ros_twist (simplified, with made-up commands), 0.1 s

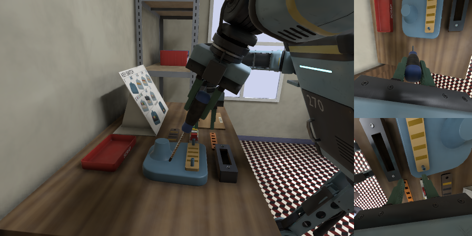R 453 -52 114, 0 0 -100, 100 0 0, 42. L 483 199 241, 38 -18 -91, -89 20 -41, 29. Base. Camera 487 644 364, 8 -95 -31, -100 -9 2

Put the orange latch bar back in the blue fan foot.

right_twist: {linear: {x: -0.085, y: -0.208, z: -0.009}, angular: {x: 0.00, y: 0.00, z: 0.00}}
right_gripper: {position: 0.042}
left_twist: {linear: {x: 0.000, y: 0.000, z: 0.000}, angular: {x: 0.00, y: 0.00, z: 0.00}}
left_gripper: {position: 0.000}
cmd_vel: {linear: {x: 0.000, y: 0.000}, angular: {z: 0.00}}
